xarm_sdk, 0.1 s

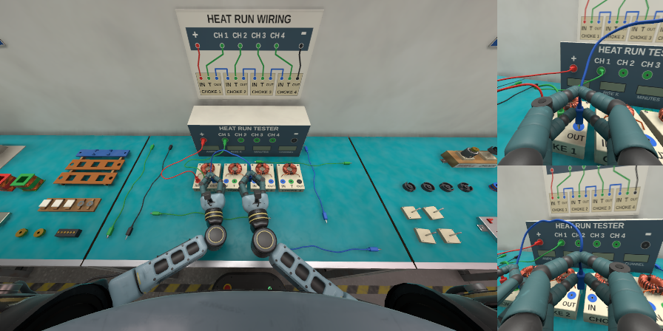R 450 -6 138, 99 16 -1, 16 -99 -1, 0, tips 19 -4 129, 19 5 130, -19 12 131, -19 -10 131. L 476 142 92, 98 17 3, 17 -98 6, 0, tips 19 2 129, 19 -6 132, -19 -12 131, -19 10 130. Base. Head 0 53. Camera 126 0 631, 60 0 -80, 0 -100 0
right.set_servo_cartesian([449.8, -5.7, 138.2, -125.5, -89.3, -45.6])
right.set_gripper_position(0)
right.move_thumb(19.3, -4.0, 128.9)
right.move_index(18.6, 5.1, 129.8)
right.move_middle(-18.6, 12.0, 130.8)
right.move_ring(-18.6, -9.5, 130.6)
left.set_servo_cartesian([475.7, 141.8, 91.7, 59.2, -86.3, 130.6])
left.set_gripper_position(0)
left.move_thumb(18.6, 2.0, 129.0)
left.move_index(18.6, -6.0, 131.6)
left.move_middle(-18.6, -11.6, 130.6)
left.move_ring(-18.6, 10.0, 130.1)
base.move(0.0, 0.0, 0.0)
head.move(0.0, 52.7)

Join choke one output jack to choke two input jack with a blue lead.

right.set_servo_cartesian([453.2, 2.9, 126.9, -186.0, -89.4, 15.9])
right.move_thumb(18.9, 28.8, 101.1)
right.move_index(18.6, -39.9, 79.8)
right.move_middle(-18.6, -37.6, 80.1)
right.move_ring(-18.6, 39.0, 79.0)
left.set_servo_cartesian([486.8, 144.2, 93.9, 60.2, -86.3, 129.5])
left.move_thumb(18.0, -31.7, 100.3)
left.move_index(18.6, 42.0, 75.6)
left.move_middle(-18.6, 37.0, 80.7)
left.move_ring(-18.6, -37.9, 80.4)
base.move(0.0, -0.1, 0.0)
head.move(-0.1, 52.7)
